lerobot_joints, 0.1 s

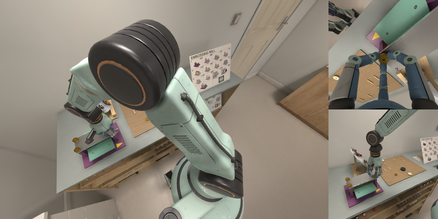R joints -40 29 101 -5 45 21, 385 327 126, 1 1 -100, 92 38 1, 19, tips 0 -17 146, 16 9 146, -15 9 147. Torso joints 309. Base. Camera 33 176 691, 50 -27 -82, -47 -88 0
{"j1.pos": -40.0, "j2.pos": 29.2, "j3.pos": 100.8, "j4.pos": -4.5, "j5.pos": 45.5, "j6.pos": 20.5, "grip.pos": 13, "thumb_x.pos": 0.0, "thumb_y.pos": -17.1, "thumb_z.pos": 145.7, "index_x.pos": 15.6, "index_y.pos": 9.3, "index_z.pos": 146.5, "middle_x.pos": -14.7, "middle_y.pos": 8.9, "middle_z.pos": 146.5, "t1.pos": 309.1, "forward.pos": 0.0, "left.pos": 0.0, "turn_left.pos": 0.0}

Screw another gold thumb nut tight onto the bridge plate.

{"j1.pos": -40.3, "j2.pos": 29.2, "j3.pos": 100.7, "j4.pos": -4.9, "j5.pos": 45.5, "j6.pos": 47.6, "grip.pos": 3, "thumb_x.pos": 1.0, "thumb_y.pos": -6.7, "thumb_z.pos": 140.6, "index_x.pos": -5.8, "index_y.pos": 0.8, "index_z.pos": 134.6, "middle_x.pos": 3.9, "middle_y.pos": 1.5, "middle_z.pos": 136.5, "t1.pos": 309.2, "forward.pos": 0.0, "left.pos": 0.0, "turn_left.pos": 0.0}
